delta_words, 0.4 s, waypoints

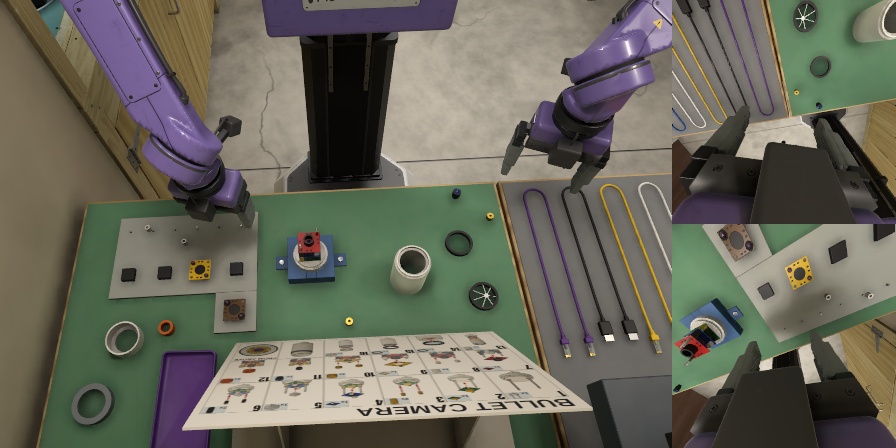R -182 691 381, 3 99 11, -98 1 21, 72. L 314 622 413, 0 100 0, -94 0 33, 94. Base. Camera 796, 0 89 46, 100 0 0

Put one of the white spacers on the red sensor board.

R left 87 down 5 near 4 tipnear 5 cw 30 tipleft 3 L right 0 B500500500
